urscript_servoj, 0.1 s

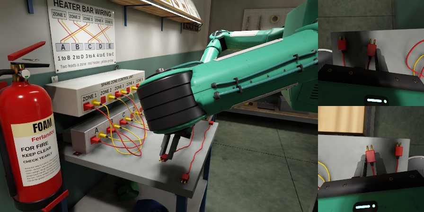R joints 91 33 -123 117 -113 90 -13, 471 -234 66, 11 -49 -87, -98 -22 0, 20. L joints 71 38 -100 116 56 -106 159, 474 225 58, 11 49 -87, 97 -22 0, 20. Torso joints 675. Base. Camera 272 812 424, 35 -89 -30, -93 -38 3
servoj([1.5917, 0.5741, -2.1457, 2.0495, -1.9648, 1.5783, -0.2211]) # right
rq_move(209) # right
servoj([1.2370, 0.6578, -1.7371, 2.0258, 0.9725, -1.8527, 2.7709]) # left
rq_move(209) # left
set_torso([0.675])
set_base([0.000, 0.000, 0.0000])

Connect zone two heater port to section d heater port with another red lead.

servoj([1.6591, 0.5626, -2.1314, 2.0504, -1.9672, 1.5664, -0.3846]) # right
rq_move(255) # right
servoj([1.3144, 0.6507, -1.7459, 2.0296, 0.9713, -1.8251, 2.6112]) # left
rq_move(255) # left
set_torso([0.677])
set_base([0.000, 0.000, -0.0001])
